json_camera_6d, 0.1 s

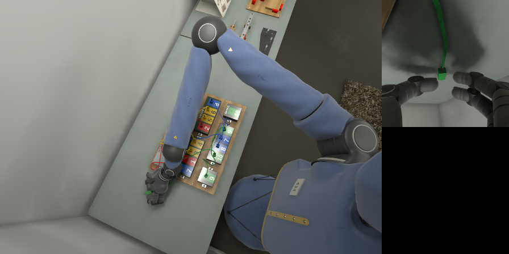R -200 317 1093, -48 60 65, 33 80 -50, 24, tips 0 -24 159, 15 22 160, -15 23 160. Base. Camera 2005, -5 -32 -95
{"arm": {"position": [-0.200, 0.317, 1.093], "rotation": [0.815, 0.026, 0.579, 0.328, 0.803, -0.497], "gripper": 0.024, "thumb": [0.000, -0.024, 0.159], "index": [0.015, 0.022, 0.160], "middle": [-0.015, 0.023, 0.160]}, "base": [0.000, 0.000, 0.000]}

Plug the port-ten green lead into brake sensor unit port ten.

{"arm": {"position": [-0.200, 0.318, 1.094], "rotation": [0.814, 0.026, 0.580, 0.328, 0.804, -0.496], "gripper": 0.024, "thumb": [0.000, -0.024, 0.159], "index": [0.015, 0.022, 0.160], "middle": [-0.015, 0.023, 0.161]}, "base": [0.000, 0.000, 0.000]}
